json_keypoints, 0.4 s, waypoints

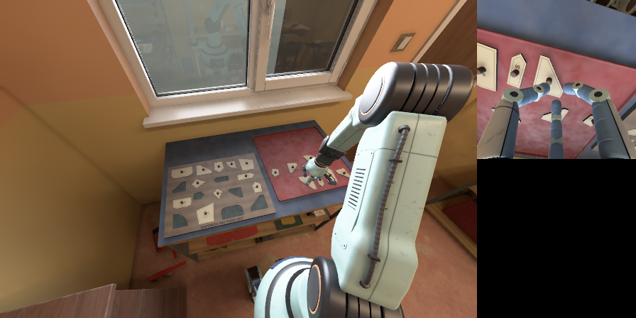R 381 -248 59, 7 -2 -100, 27 96 0, 26, tips 0 -21 147, 18 10 146, -18 10 146. Base. Head -13 52. Camera 45 193 754, 61 -14 -78, -22 -98 0
{"arm": {"points": [373.6, -246.0, 178.4, 375.2, -270.5, 58.7, 387.6, -226.4, 58.6], "thumb": [0.0, -20.7, 147.0], "index": [18.1, 10.4, 146.1], "middle": [-18.4, 10.4, 146.1]}, "base": [0.0, 0.0, 0.000], "head": [-0.222, 0.900]}

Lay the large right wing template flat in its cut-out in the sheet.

{"arm": {"points": [373.4, -261.6, 173.1, 375.8, -287.3, 53.7, 388.3, -243.2, 53.2], "index": [18.0, 10.3, 146.0], "middle": [-18.5, 10.4, 146.1]}, "base": [-0.1, 0.1, 0.000], "head": [-0.222, 0.898]}
